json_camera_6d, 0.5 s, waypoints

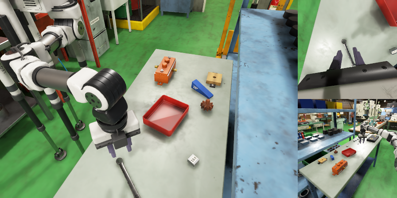R -78 142 508, 3 72 70, 92 -30 27, 34. Base. Camera 536, -4 -72 -69
{"arm": {"position": [-0.078, 0.142, 0.508], "rotation": [-0.397, -0.630, 0.668, 0.917, -0.296, 0.266], "gripper": 0.034}, "base": [0.000, 0.000, 0.000]}

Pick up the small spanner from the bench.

{"arm": {"position": [-0.077, 0.209, 0.542], "rotation": [-0.513, -0.586, 0.627, 0.858, -0.375, 0.351], "gripper": 0.034}, "base": [0.000, 0.000, 0.000]}
